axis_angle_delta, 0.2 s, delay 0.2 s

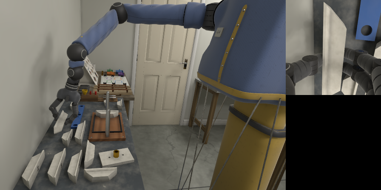R 869 -203 81, 28 0 -96, -96 2 -28, 28, tips 0 -26 176, 15 25 178, -15 25 178. Camera 671 725 551, -22 -92 -33, -97 20 9

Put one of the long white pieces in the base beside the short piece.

position: -8.8 -3.0 4.3; rotation: -0.09 0.99 0.11 0.2; gripper: 1.4; thumb: 0.0 2.4 -1.0; index: 0.0 -2.2 -0.8; middle: 0.0 -2.1 -0.7
